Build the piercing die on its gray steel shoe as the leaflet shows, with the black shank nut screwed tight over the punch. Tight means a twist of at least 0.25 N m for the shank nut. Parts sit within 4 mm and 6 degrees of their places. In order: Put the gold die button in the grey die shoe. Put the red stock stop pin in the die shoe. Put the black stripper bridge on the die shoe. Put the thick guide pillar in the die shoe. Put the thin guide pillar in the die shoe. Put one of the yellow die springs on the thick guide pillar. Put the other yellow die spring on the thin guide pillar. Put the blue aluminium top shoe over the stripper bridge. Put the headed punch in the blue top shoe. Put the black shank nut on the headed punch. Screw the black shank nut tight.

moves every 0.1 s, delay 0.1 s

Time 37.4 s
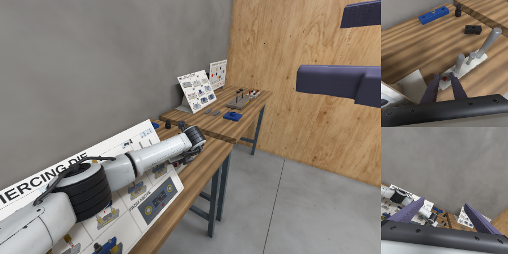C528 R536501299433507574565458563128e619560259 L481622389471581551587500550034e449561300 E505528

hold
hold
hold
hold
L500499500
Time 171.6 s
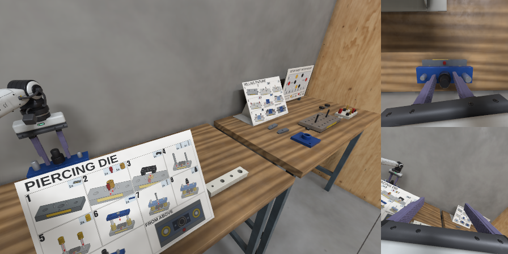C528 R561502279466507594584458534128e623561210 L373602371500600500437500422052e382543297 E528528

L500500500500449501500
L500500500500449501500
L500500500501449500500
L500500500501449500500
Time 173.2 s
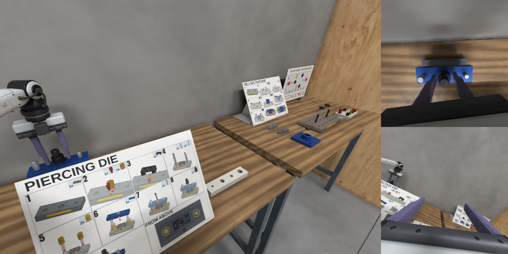C528 R561502279466507594584458534128e623561210 L373602371500600500565500576052e382543297 E528528

L500500500500449500500
L500500500500449500500
L500500500500449500500
L500500500500449501500
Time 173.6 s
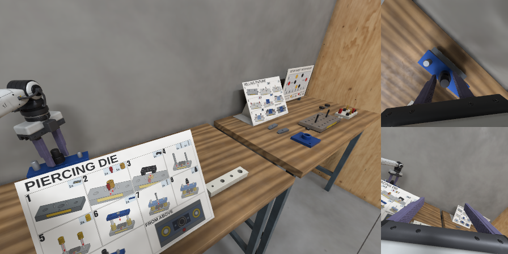C528 R561502279466507594584458534128e623561209 L373602371500600500484500599052e382543297 E528528

L500500500500449501500
L500500500500449500500
L500500500500449500500
L500500500500449500500
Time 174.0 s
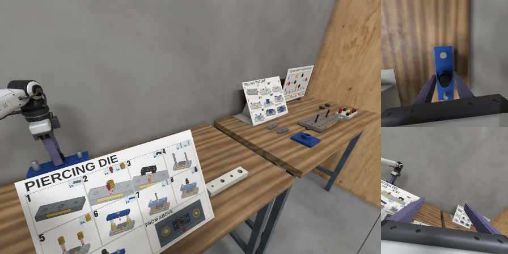C528 R561502279466507594584458534128e623561210 L373602371499600500420500559052e382543297 E528528

L500500500500449500500
L500500500500460500500
L500500500500481500500
hold
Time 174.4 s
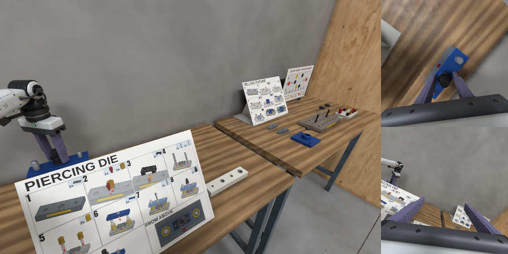C528 R561502279466507594584458534128e623561209 L373602371499600500402499517052e382543297 E528528

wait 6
L500500500500500500460
L500500500500500500460
L500500500500500500460
hold
hold
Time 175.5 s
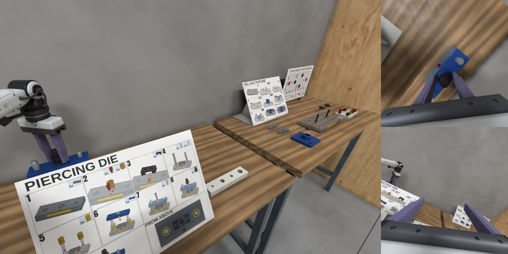C528 R561502279466507594584458534128e623561210 L373602371499600500402500518047e382543297 E528528

L500500500500500500463
hold
hold
L500500500500511500500
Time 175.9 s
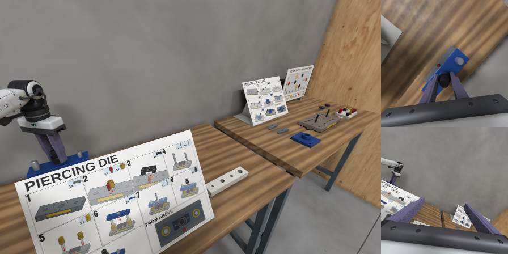C528 R561502279466507594584458534128e623561209 L373602371499600499402500520037e382543297 E528528

L500500500500532500500
L500500500500546500500
L500500500500551500500
L500500499500551500500
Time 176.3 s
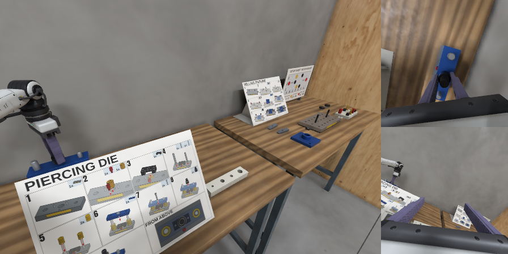C528 R561502279466507594584458534128e623561209 L373602371499600500436500577037e382544297 E528528

L500500499500551500500
L500500499499551500500
L500500499499551500500e501497501
L500500499499552500500
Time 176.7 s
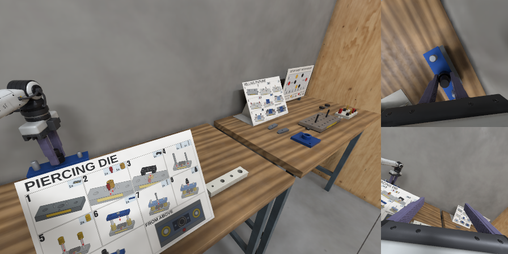C528 R561503279466507594584458534128e623562209 L373603371499600500498500600037e382544297 E528528

L500500499499552500500
L500500499499551500500
L500500499499551500500
L500500499499551500500
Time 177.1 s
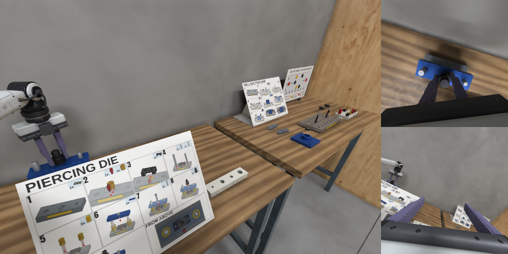C528 R561503279466507594584458534128e623562209 L373603371500600501576500565037e382544297 E528528

L500500499499551500500
L500500499499551501500
L500500499499552501500
L500500499499552501500
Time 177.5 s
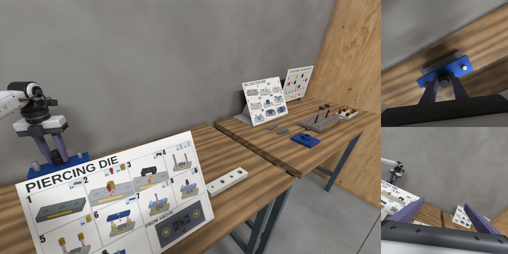C528 R561503279466507594584458534128e623562209 L373603371500600500600500503037e382544297 E528528

L500500499499551500500
L500500499500551500500
L500500499500551500500
L500500500500551500500
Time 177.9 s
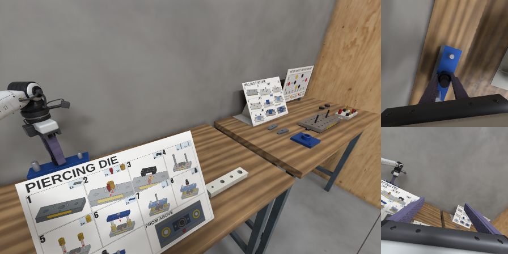C528 R561503279466507594584458534128e623562209 L373603371500600500574500432037e382544297 E528528

L500500500500551500500
L500500500500552500500
L500500500500552500500
L500500500500551500500
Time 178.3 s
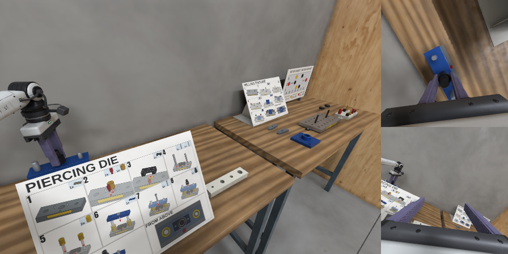C528 R561503279466507594584458534128e623562209 L373603371500600500495500400037e382544297 E528528

L500499500500551500500
L500499500500551500500
Re501500500 L500499500500551500500e499496499
L500499500500551500500
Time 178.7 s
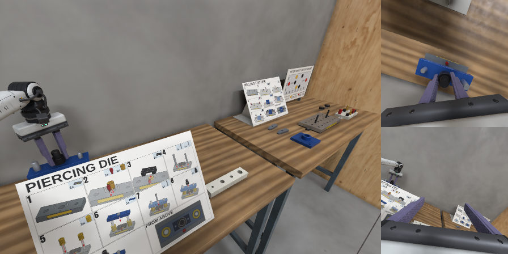C528 R561502279466507594584458534128e623561209 L373603371500600500427500432037e382543297 E528528

L500499500500551500500
L500499500500540500500
L500499500500520500500
hold
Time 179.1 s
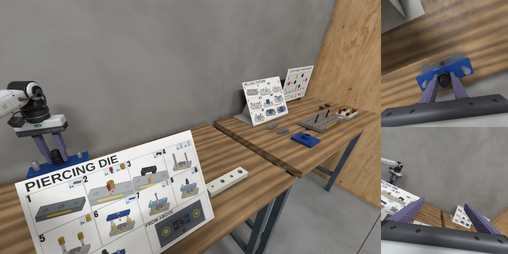C528 R561502279466507594584458534128e623561209 L373603371500600500404500472037e382543297 E528528

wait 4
L500498500
hold
hold
L500498500500500500515
hold
hold
hold
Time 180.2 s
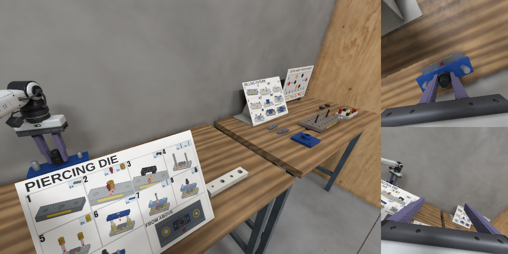C528 R561502279466507594584458534128e623561209 L373603371500600500404500472045e382543297 E528528

hold
hold
L500501500500488500500
L500500500500468500500
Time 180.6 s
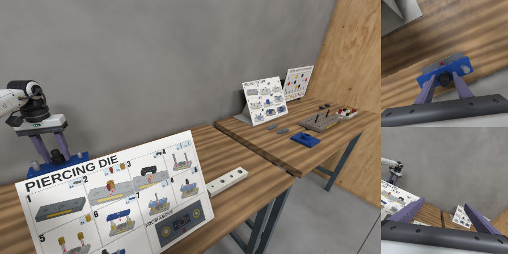C528 R561502279466507594584458534128e623561209 L373602371500600500406500465052e382543297 E528528

L500500500500454500500
L500500500500449500500
L500500500500448500500
L500500499500449500500
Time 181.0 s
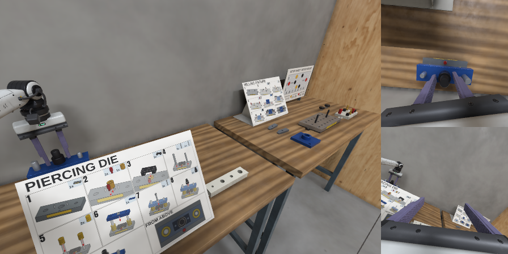C528 R561502279466507594584458534128e623561209 L373602371500600500454500411052e382543297 E528528

L500500499500449500500
L500500500500449500500
L500500500500449500500
L500500500500449500500
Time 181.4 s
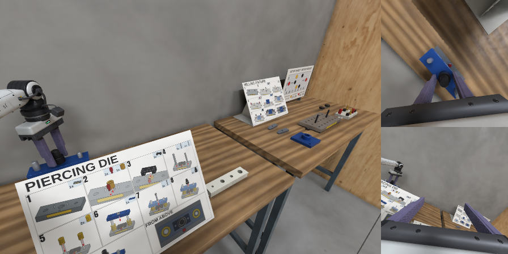C528 R561502279466507594584458534128e623561209 L373602371500600500519500402052e382544297 E528528

L500500500500449500500
L500500500500449500500
L500500500500448500500
L500500500501448500500
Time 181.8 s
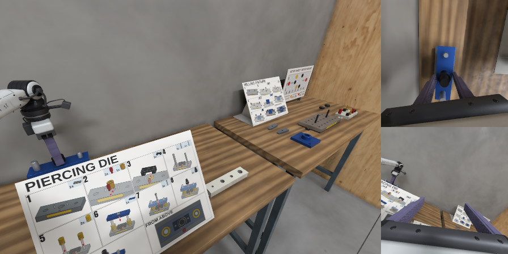C528 R561502279466507594584458534128e623561209 L373602371500600499588500452052e383544298 E528528

L500500500501449501500
L500500500500449500500
Re500500501 L501500500500449500500e500496501
L500500500500449500500
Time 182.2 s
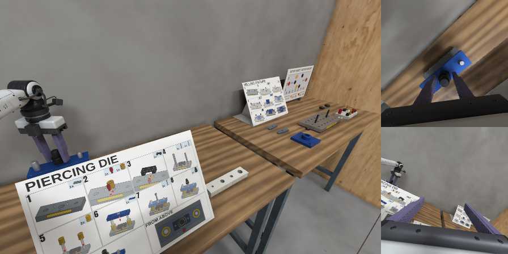C528 R561502279466507594584458534128e623561209 L373602371500600499596501527052e382543297 E528528

L499499500500449500500
L500501500500449500500
L500501500500449500500
L500500500500449500500
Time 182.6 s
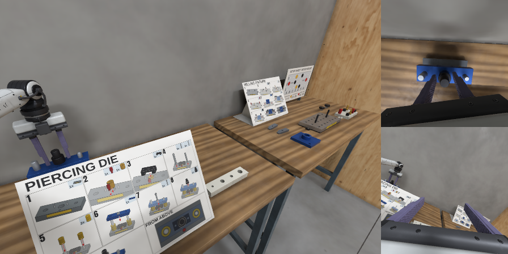C528 R561502279466507594584458534128e623561209 L373602371500600500550500587052e382543297 E528528

L500499500500448500500
L500500500500449501500
L500500500500449501500
L500500500500449500500
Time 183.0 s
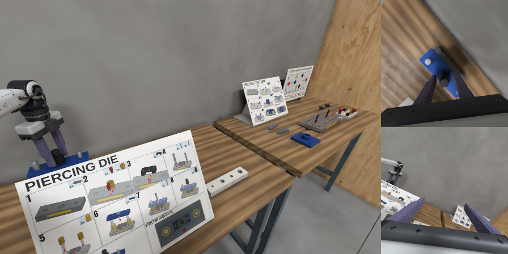C528 R561502279466507594584458534128e623561209 L373602371499600500474500597052e382543297 E528528

L500500500500449500500
L500500500500449500500
L500500500500449500500
L500500500500448500500
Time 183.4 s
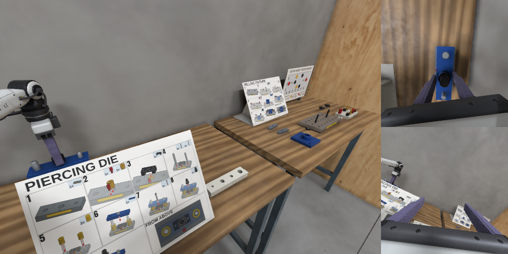C528 R561502279466507594584458534128e623561209 L373602371500600500419500559052e382544297 E528528

L500500500500460500500
L500500500500481500500
hold
hold
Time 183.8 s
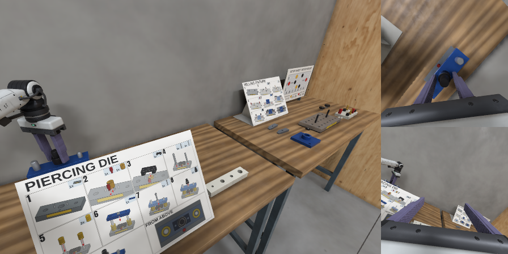C528 R561502279466507594584458534128e623561209 L373602371500600500401500517052e383544298 E528528

hold
hold
hold
L500501500
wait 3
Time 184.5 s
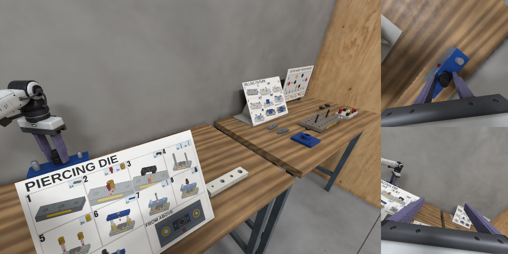C528 R561502279466507594584458534128e623561209 L373603371500600500401500517052e383544298 E528528

L500500499500500500460
L500500500500500500460
L500500500500500500460
hold
L500500500500500500462
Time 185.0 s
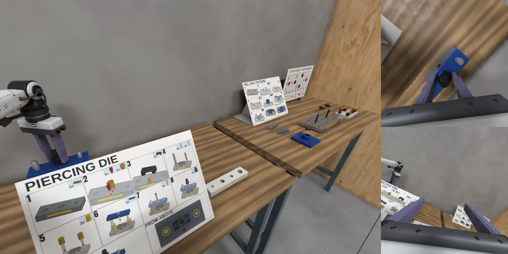C528 R561502279466507594584458534128e623561209 L373603371500600500401500517037e382544297 E528528

hold
L500500500500511500500
L500500500500532500500
L500500500500547500500
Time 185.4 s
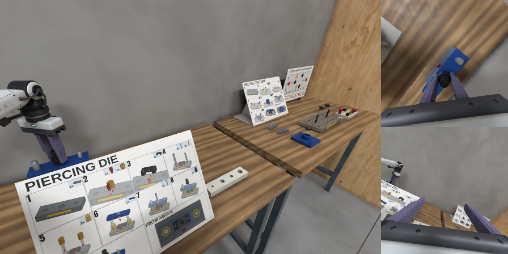C528 R561502279466507594584458534128e623561209 L373603371500600500408500538037e382544297 E528528

L500500500500551500500
L500500500500551500500
L501500500500551500500
L501500500500551500500
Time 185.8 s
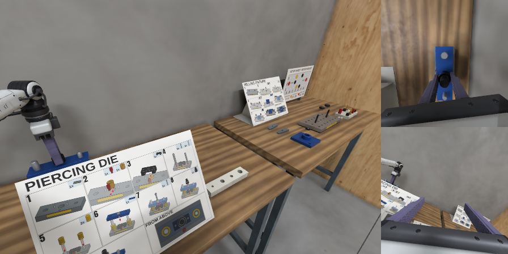C528 R561502279466507594584458534128e623561209 L373603371500600500452500588037e382544297 E528528

L501500500500551500500
L501500500500552500500
L501500499499552500500
L500500499499551500500
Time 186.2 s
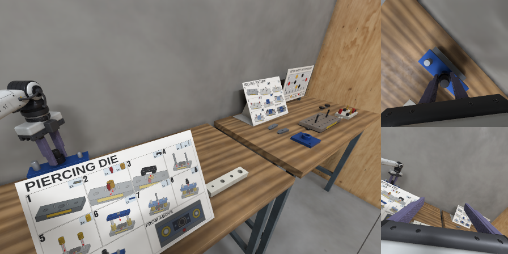C528 R561502279466507594584458534128e623561209 L373603371500600500536500593037e382544297 E528528

L500500499499551500500
L500500499499551500500
L501500499499551500500
L500500499499552500500
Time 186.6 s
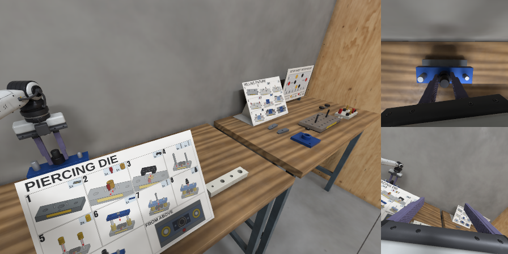C528 R561502279466507594584458534128e623561209 L373603371500600500587500550037e382544297 E528528

L500500499500552500500
L500500499500551500500
L500500500500551500500
L500500500500551500500
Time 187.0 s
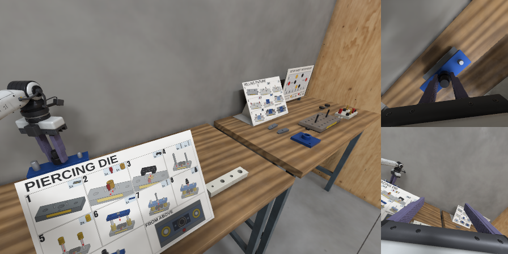C528 R561502279466507594584458534128e623561209 L373603371500600500597500475037e382544297 E528528

L500500500500551500500
L500500499500551500500
L500500499500552500500e498497499
L500500500500552500500
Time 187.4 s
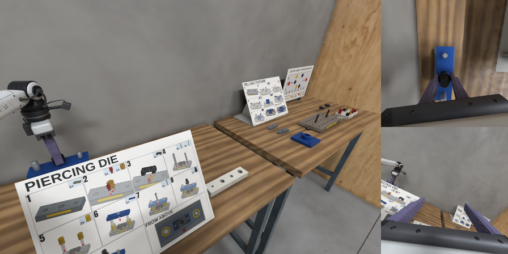C528 R561502279466507594584458534128e623561209 L373603371500600500551500414037e382544297 E528528

L500500500499551500500
L500500500500551500500
L500500500500551500500
L500500500500551500500
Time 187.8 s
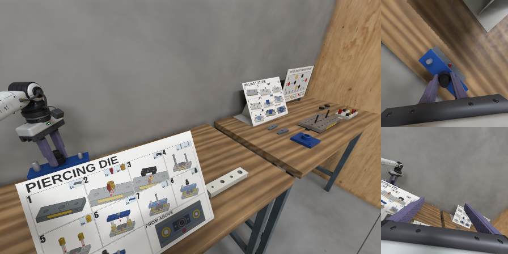C528 R561503279466507594584458534128e623562209 L373604371500600500467500406037e382545297 E528528

L500500500500552500500
L500500500500552500500
L500500500500551500500
L500500500500539500500
